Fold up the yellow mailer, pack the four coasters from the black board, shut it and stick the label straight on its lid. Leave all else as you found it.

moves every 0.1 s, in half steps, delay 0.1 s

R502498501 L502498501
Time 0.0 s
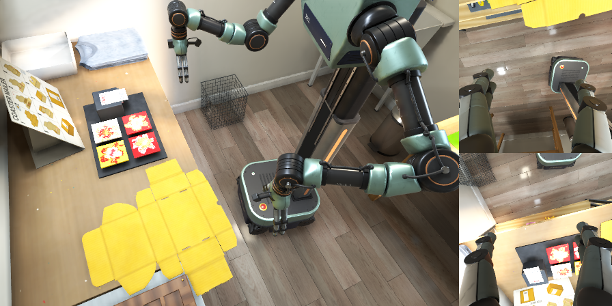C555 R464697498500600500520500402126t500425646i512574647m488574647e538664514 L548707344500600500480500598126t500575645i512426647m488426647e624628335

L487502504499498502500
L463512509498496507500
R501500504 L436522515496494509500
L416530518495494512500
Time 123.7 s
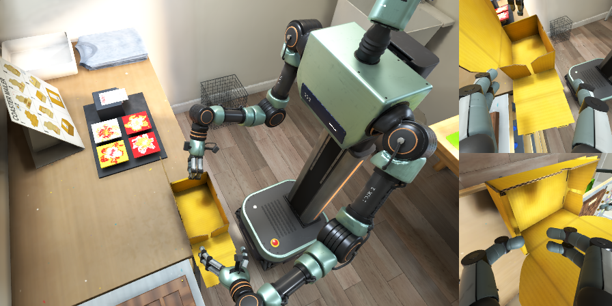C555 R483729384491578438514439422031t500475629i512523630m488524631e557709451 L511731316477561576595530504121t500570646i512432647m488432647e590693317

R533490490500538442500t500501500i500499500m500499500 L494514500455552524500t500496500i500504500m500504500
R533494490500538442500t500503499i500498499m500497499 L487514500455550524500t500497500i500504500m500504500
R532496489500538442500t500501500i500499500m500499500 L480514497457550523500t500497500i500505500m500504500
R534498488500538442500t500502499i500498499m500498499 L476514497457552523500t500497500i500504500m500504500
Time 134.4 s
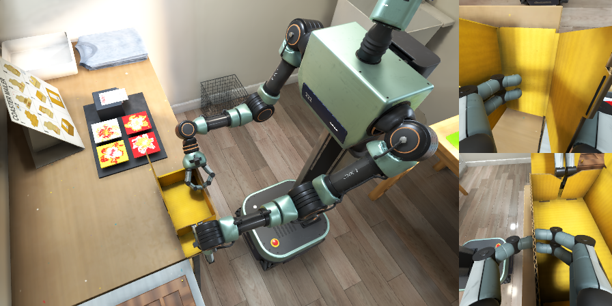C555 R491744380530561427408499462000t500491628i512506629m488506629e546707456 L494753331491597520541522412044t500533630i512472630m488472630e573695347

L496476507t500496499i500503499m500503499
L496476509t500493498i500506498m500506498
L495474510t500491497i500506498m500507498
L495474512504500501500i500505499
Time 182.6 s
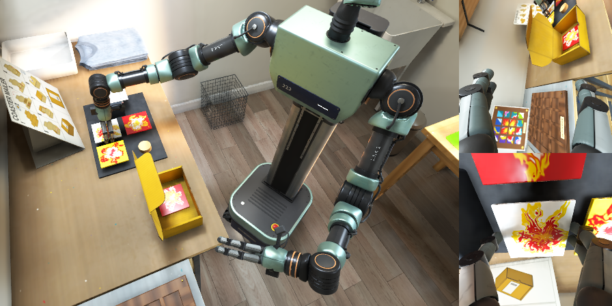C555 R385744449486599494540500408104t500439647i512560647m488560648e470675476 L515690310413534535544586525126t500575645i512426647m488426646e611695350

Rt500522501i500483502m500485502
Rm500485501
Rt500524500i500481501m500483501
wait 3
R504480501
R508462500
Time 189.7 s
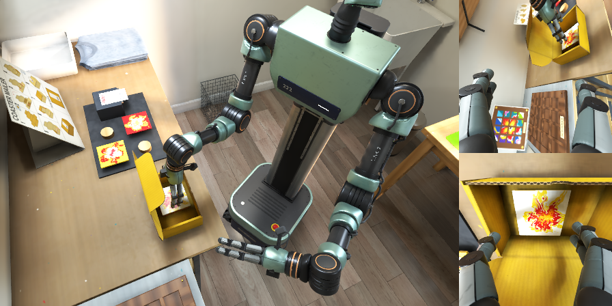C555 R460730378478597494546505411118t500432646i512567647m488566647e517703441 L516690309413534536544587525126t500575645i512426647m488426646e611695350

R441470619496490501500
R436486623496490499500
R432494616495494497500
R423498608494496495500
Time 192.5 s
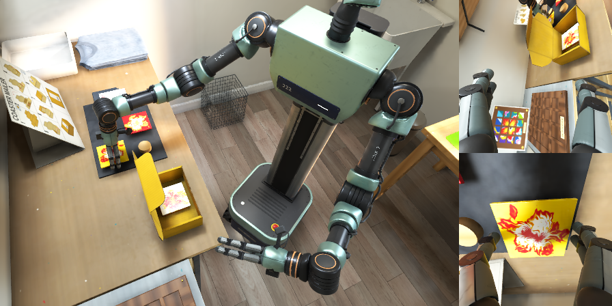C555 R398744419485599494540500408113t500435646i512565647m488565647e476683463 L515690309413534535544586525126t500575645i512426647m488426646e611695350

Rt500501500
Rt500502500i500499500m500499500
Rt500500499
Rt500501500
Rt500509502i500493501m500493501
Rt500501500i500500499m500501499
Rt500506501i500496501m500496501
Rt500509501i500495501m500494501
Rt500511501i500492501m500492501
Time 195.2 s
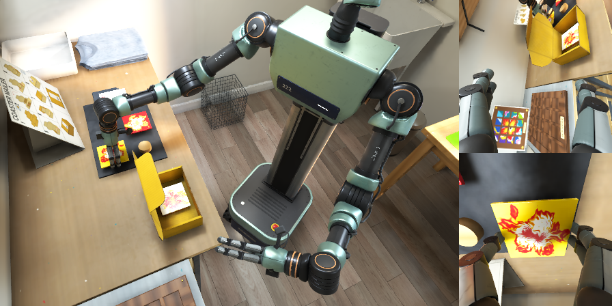C555 R398744419486599494540500408102t500441646i512560647m488560647e476683463 L515690309413534535544586525126t500575645i512426647m488426646e611695350

R536460510
R570468519
R597472526498498501500
R607470525496496501500
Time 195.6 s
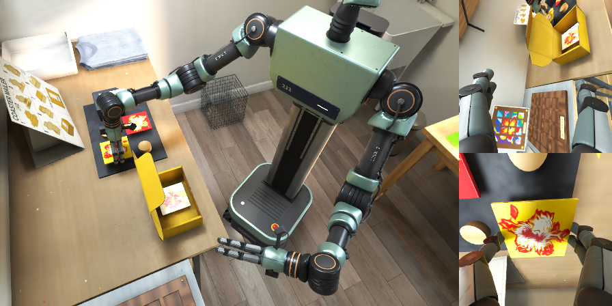C555 R407737421485599494540500408102t500441646i512560647m488560647e480688477 L515690309413534536544586525126t500575645i512426647m488426646e611695350

R616470518494496502500
R624468510495498504500
R624468489495498504500
R618470463495498504500
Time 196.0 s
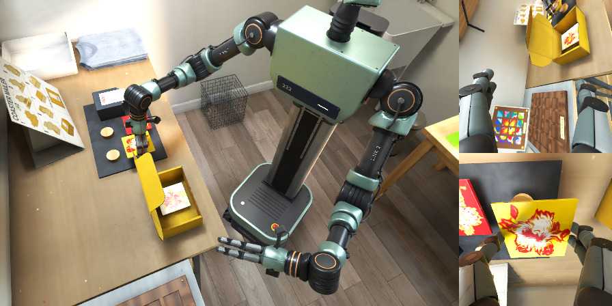C555 R431731424482598490542499409102t500441646i512560647m488560647e487689496 L515690310413534536544586525126t500575645i512426647m488426646e611695350

R602474435
R587478412496500501500
R568484397498502501500
R557488388
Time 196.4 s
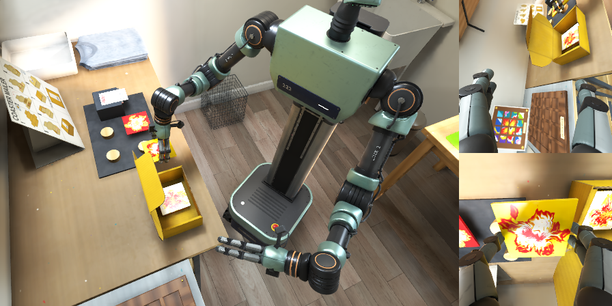C555 R452727406480597487543497410102t500441646i512560647m488560647e501703476 L515690309413534535544586525126t500575645i512426647m488426646e611695350

R545492391504502499500
R537496398505502496500
R531500406505504494500
R526502417505504494500
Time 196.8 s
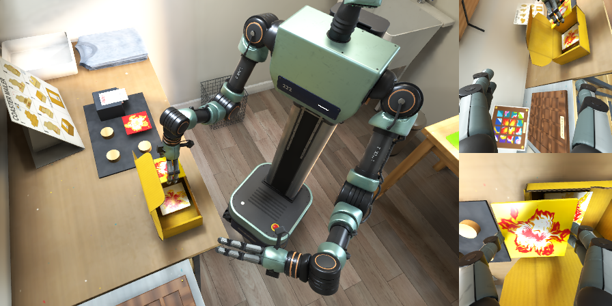C555 R460726387482598490541498409102t500441646i512560647m488560647e515705446 L516690309413534535544586525126t500575645i512426647m488426646e611695350

R522502433505502496500
R518502447505502496500
R511502466
R505500488
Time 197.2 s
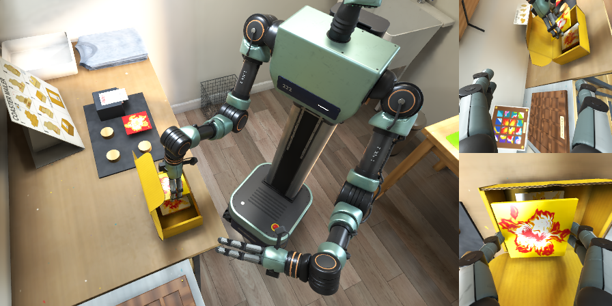C555 R464727373485599495539501408102t500441646i512560647m488560647e518701434 L516690309413534535544586525126t500575645i512426647m488426646e611695350

hold
R501496504
hold
hold
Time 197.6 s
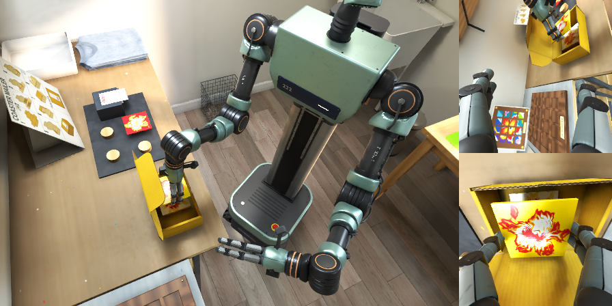C555 R464727373485599494539500408102t500441646i512560647m488560647e518701434 L516690309413534536544586525126t500575645i512426647m488426646e611695350

R501498502
R499500502
R499500502499500498500
hold
hold
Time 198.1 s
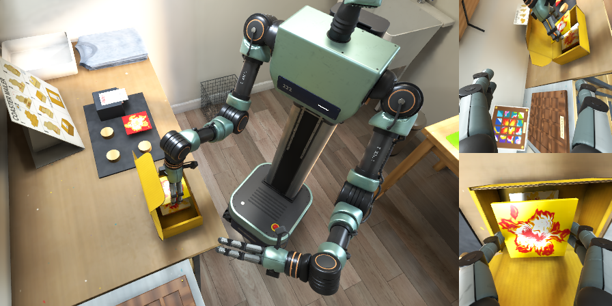C555 R463728373486599494539500408102t500441646i512560647m488560647e518700434 L516690309413534536544586525126t500575645i512426647m488426646e611695350

R501504502
R502536501
R503570503
R503574503
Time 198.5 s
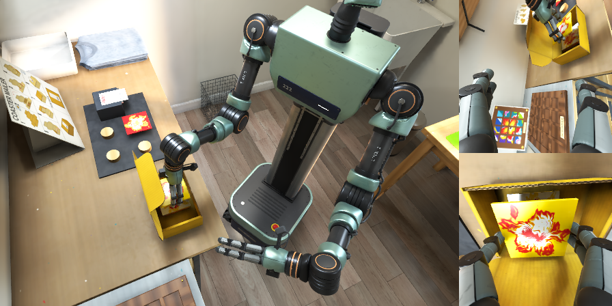C555 R464735373486599494539500408102t500441646i512560647m488560647e519702436 L516690309413534536544586525126t500575645i512426647m488426646e611695350

R501558504
R501540502
R501528504
R501512502
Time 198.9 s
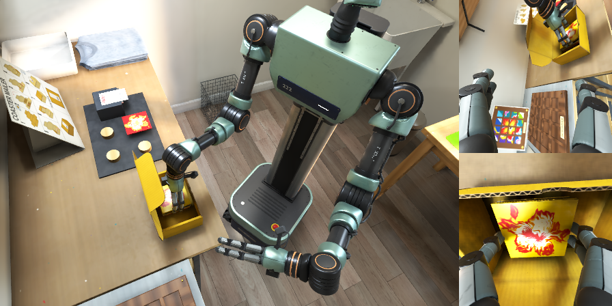C555 R464745373486599494539500408102t500441646i512560647m488560647e520703438 L516690309413534536544586525126t500575645i512426647m488426646e611695350

Rt500520501i500484502m500484502
Rt500516501i500487502m500487502
Rt500511501i500491501m500491501
Rt500504500i500497500m500497500
Rt500499500i500501500m500501500
Rt500498500i500502500m500502500
R502498501
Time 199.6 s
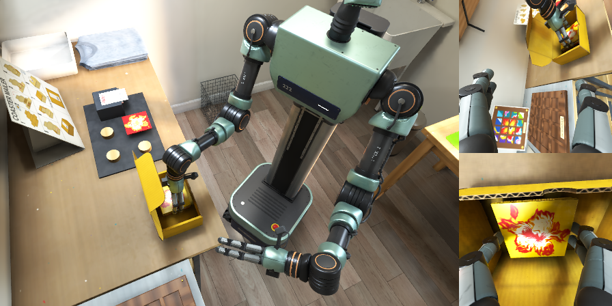C555 R464746373486599494539500408106t500439646i512562647m488562647e520703438 L516690309413534536544586525126t500575645i512426647m488426646e611695350

Ri500501500
Ri500499500m500499500
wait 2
R501478502t500497500i500502500m500502500
R501458502501502502500
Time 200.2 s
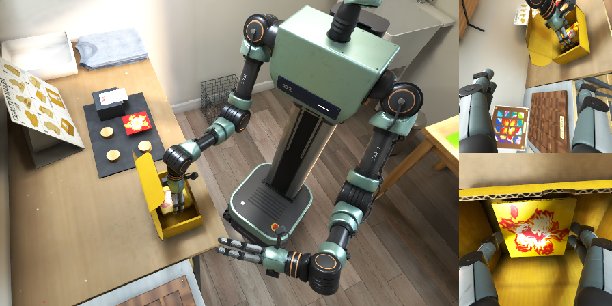C555 R464745373486599494539500408108t500437646i512563647m488563647e520703438 L516690309413534536544586525126t500575645i512426647m488426646e611695350

R499438504497514505500t500497500m500502500
R500432513494530508500t500497500i500502500m500502500
R492428538488546510500
R482432568486558510500
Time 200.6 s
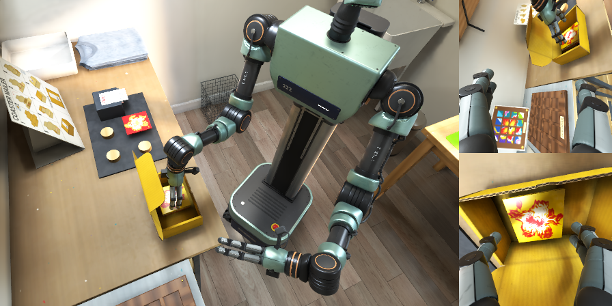C555 R463732376480598493521497402116t500433646i512566647m488566647e521703438 L516690309413534536544586525126t500575645i512426647m488426646e611695350

R469450601486562508500m500501500
R461474618487558506500i500501500
R452492627488554501500
R450500623489548499500
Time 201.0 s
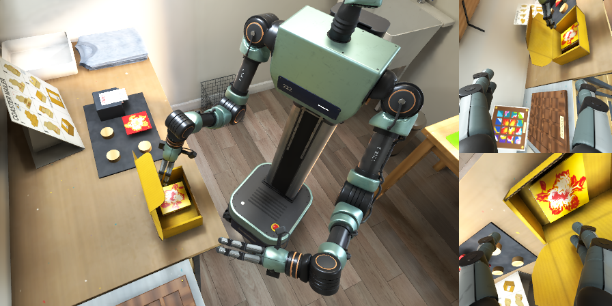C555 R455725398472596493480488403117t500433646i512567647m488567647e513707458 L516690309413534536544587525126t500575645i512426647m488426646e611695350

R448504621491546498500
R446506616493544496500t500499500
R443506611494542493500
R439506612496544493500
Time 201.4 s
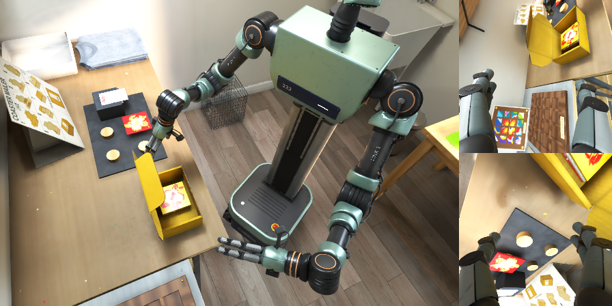C555 R443727424473596497448483416118t500432646i512567647m488567647e494696491 L515690310413534536544586525126t500575645i512426647m488426646e611695350

R432504609497544490500
R427502607499546488500m500501500
R426500597500544487500
R428498590505544488500
